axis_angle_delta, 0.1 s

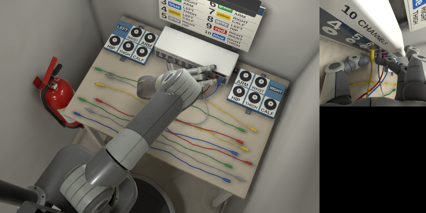R 723 -22 46, 76 -46 -46, 6 -65 76, 13, tips 0 -20 156, 30 95 177, 0 16 159, -30 95 176. Base. Camera 61 -271 1470, 29 21 -93, 52 -85 -3

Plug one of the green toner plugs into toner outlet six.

position: -0.7 0.4 1.1; rotation: 0.74 0.10 -0.67 1.5; gripper: 1.4; thumb: 0.0 0.1 0.1; index: 0.0 1.7 -0.9; middle: 0.0 0.2 0.1; ring: 0.0 1.7 -0.9
base: 0.0 0.0 0.0
